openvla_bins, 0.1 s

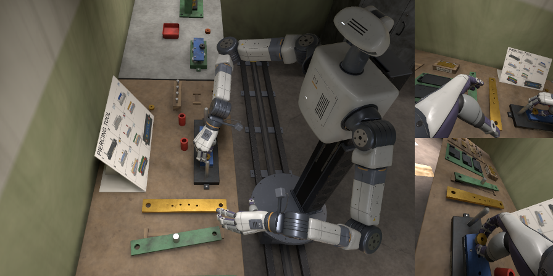R -4 76 1375, -4 61 79, -56 64 -53, 21, tips 16 29 124, 23 66 125, 6 64 125, -10 43 56, -22 42 51. L 94 229 1082, -31 -18 93, 93 -26 26, 96, tips 15 12 123, 21 -106 124, 4 -106 125, -13 -107 122, -28 -104 102. Base. Camera 1219, 4 -61 -79

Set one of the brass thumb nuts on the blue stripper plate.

128 129 129 128 128 128 16 128 128 128 128 128 128 128 128 128 128 128 128 128 128 128 128 128 128 128 128 128 255 128 128 128 128 128 128 128 128 128 128 128 128 128 128 128 128 128 128
